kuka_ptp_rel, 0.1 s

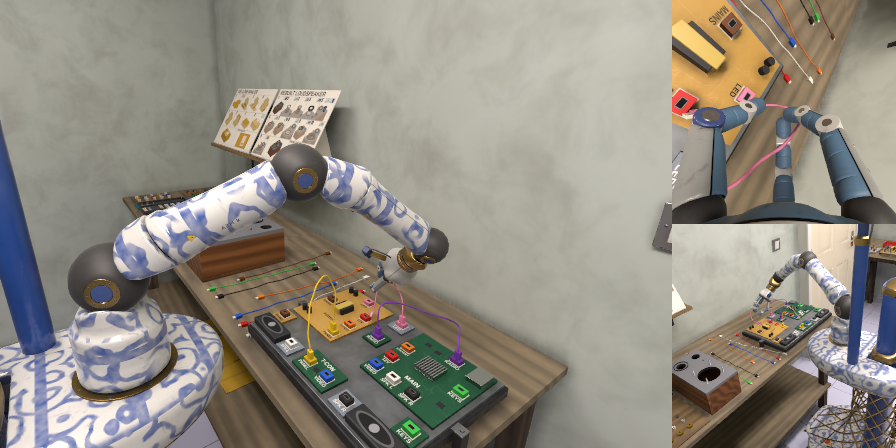R joints 21 56 5 71 50 66 -60, 665 5 129, 21 72 -66, 92 9 39, 16, tips 0 -32 147, 7 4 146, -7 3 146. Torso joints 564. Base. Camera 17 -637 588, 57 75 -33, 80 -60 2

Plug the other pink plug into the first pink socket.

GRIP(14.1)
